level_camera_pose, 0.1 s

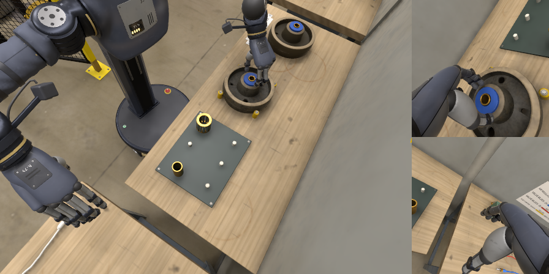R -233 469 82, 0 100 0, 74 0 -68, 96, tips 15 -12 123, 21 106 124, 4 106 125, -13 107 122, -28 104 102. L 203 633 518, 0 100 0, -46 0 89, 60, tips 15 -10 125, 24 -85 126, 6 -85 126, -10 -41 63, -21 -39 58. Camera 1581, 5 92 39, 100 -5 0
R442617270500600500574500432096t500500500i500500500m500500500r500500500l500500500 L551658380500600500454500589060t500500500i500500500m500500500r500500500l500500500

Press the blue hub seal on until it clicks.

L551660380500600500454500589067t500503500i500497500m500497500r500500502l500500502
